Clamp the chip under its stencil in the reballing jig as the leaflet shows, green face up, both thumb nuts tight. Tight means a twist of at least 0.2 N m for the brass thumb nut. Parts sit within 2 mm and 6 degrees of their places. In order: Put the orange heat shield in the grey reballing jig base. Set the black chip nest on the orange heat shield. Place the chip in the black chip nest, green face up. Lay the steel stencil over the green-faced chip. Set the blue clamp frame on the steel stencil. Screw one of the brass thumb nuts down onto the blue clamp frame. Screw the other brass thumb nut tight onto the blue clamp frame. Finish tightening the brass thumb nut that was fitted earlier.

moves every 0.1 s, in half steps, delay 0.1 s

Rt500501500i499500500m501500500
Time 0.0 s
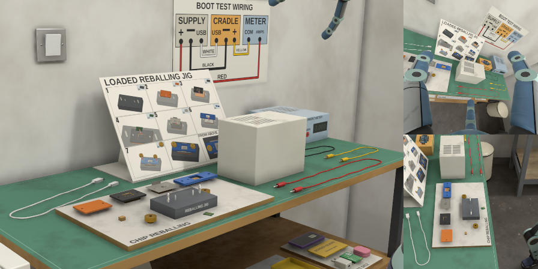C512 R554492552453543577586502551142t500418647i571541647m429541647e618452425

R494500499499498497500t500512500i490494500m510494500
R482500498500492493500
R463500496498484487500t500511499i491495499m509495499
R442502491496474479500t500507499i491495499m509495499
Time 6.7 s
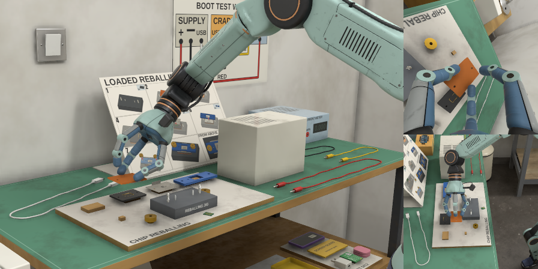C512 R462584539449571451415465538044t500468646i523514646m474517646e547492519

R601502515
R595510514498500499500
R584520512
R557522507499500497500
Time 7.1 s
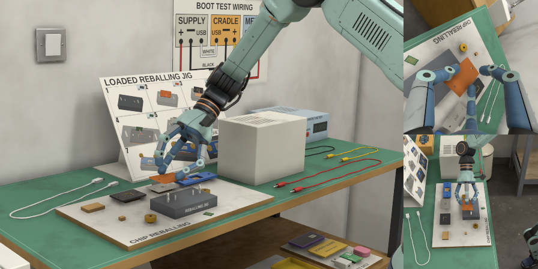C512 R484584542449571451415465539044t500468646i523514646m474517646e557483521

R533518504
R513512501
hold
hold
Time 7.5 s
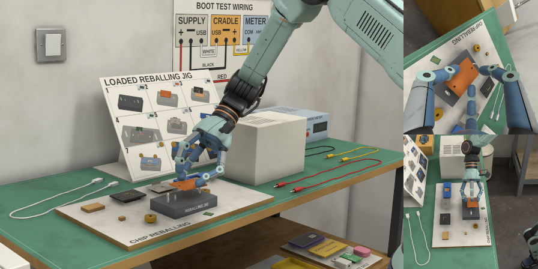C512 R493588543449571451415466539044t500468646i523514646m474517646e560482522

hold
hold
R500496500
R503494499
R510492492501500498500
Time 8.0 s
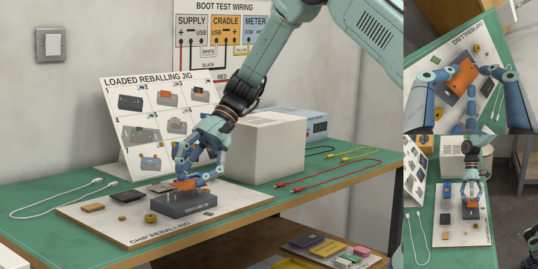C512 R493588543450571451414466539044t500468646i523514646m474517646e560482522

R515494483503500495500
R522500476504500493500
R523506474504500493500
R515508483503500495500
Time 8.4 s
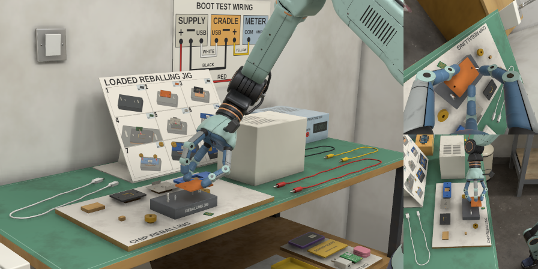C512 R497587539452574453413468539044t500468646i523514646m474517646e561478520

R506508494
R503506499
hold
hold
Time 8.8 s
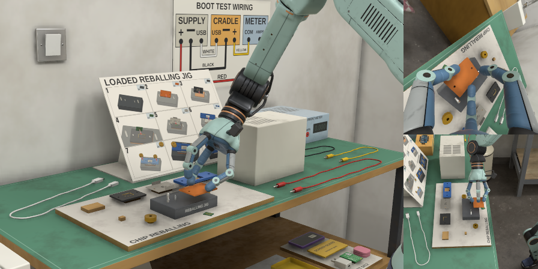C512 R498589538453575454413469538044t500468646i523514646m474517646e561477519

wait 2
R500496500
R501494498
R507494493
R511494486
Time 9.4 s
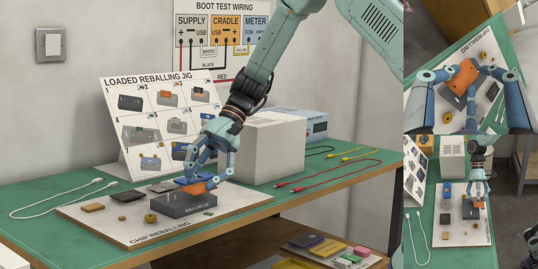C512 R498588537453575454413469538044t500468646i523514646m474517646e561477518

R516498482501502498500
R517506480
R510508487
R502508497
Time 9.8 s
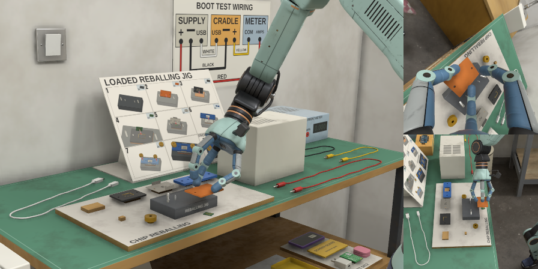C512 R502588534453576455413470539044t500468646i523513646m474517646e563474516

hold
hold
hold
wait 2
R489500510
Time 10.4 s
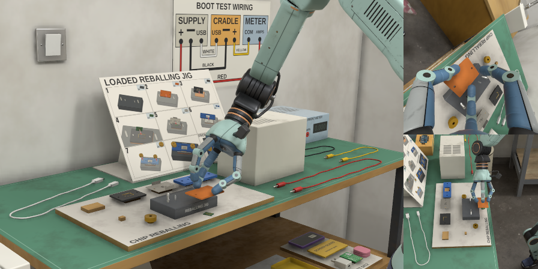C512 R502589533453576454413470539044t500468646i523514646m474517646e563474516

R476500523499500502500
R461502537
R450504547498500503500
R459506536
